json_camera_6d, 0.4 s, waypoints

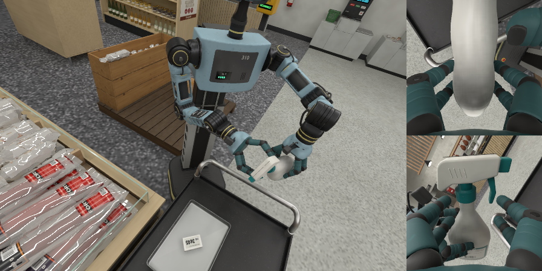R 189 93 618, 65 66 -38, -59 75 29, 66, tips 19 -42 131, 19 40 131, -19 40 131, -19 -41 131. L 278 109 682, -26 74 63, -55 -65 53, 48, tips 19 32 130, 19 -33 131, -19 -33 131, -19 32 131. Camera 815, 16 -71 -69
{"right": {"position": [0.189, 0.093, 0.618], "rotation": [-0.480, -0.032, -0.877, -0.587, 0.754, 0.294], "gripper": 0.066, "thumb": [0.019, -0.042, 0.131], "index": [0.019, 0.040, 0.131], "middle": [-0.019, 0.040, 0.131], "ring": [-0.019, -0.041, 0.131]}, "left": {"position": [0.278, 0.109, 0.682], "rotation": [-0.793, 0.206, -0.574, -0.551, -0.645, 0.529], "gripper": 0.048, "thumb": [0.019, 0.032, 0.130], "index": [0.019, -0.033, 0.131], "middle": [-0.019, -0.033, 0.131], "ring": [-0.019, 0.032, 0.131]}}

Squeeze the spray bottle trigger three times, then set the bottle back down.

{"right": {"position": [0.203, 0.107, 0.609], "rotation": [-0.481, -0.033, -0.876, -0.588, 0.754, 0.294], "gripper": 0.071, "thumb": [0.019, -0.044, 0.131], "index": [0.019, 0.044, 0.131], "middle": [-0.019, 0.044, 0.131], "ring": [-0.019, -0.044, 0.131]}, "left": {"position": [0.278, 0.106, 0.681], "rotation": [-0.792, 0.205, -0.575, -0.551, -0.645, 0.530], "gripper": 0.034, "thumb": [0.019, 0.004, 0.122], "index": [0.019, 0.008, 0.114], "middle": [-0.019, 0.010, 0.113], "ring": [-0.019, -0.008, 0.114]}}
